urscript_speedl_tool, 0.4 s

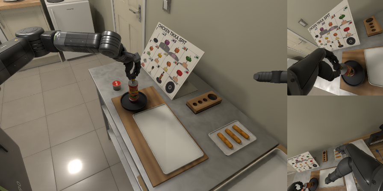R 239 171 207, -26 57 78, 95 29 10, 96, tips 15 -12 123, 21 106 124, 4 106 125, -13 107 122, -28 104 102. L -43 480 629, 0 100 1, -56 0 -83, 23, tips 15 -26 124, 24 -64 125, 6 -64 125, -10 -43 56, -22 -42 51. Camera 675, 1 70 72, 100 -2 0

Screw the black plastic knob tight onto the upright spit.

speedl(in_tool([0.000, 0.000, 0.000, 0.00, 0.00, 0.00]), a=5) # right
rq_move(0) # right
set_thumb([0.000, 0.000, 0.000]) # right
set_index([0.000, 0.000, 0.000]) # right
set_middle([0.000, 0.000, 0.000]) # right
set_ring([0.000, 0.000, 0.000]) # right
set_little([0.000, 0.000, 0.000]) # right
speedl(in_tool([-0.002, 0.000, 0.000, -0.01, 0.00, 1.76]), a=5) # left
rq_move(234) # left
set_thumb([0.000, 0.000, 0.000]) # left
set_index([0.000, 0.000, 0.000]) # left
set_middle([0.000, 0.000, 0.000]) # left
set_ring([0.000, 0.000, 0.000]) # left
set_little([0.000, 0.000, 0.000]) # left
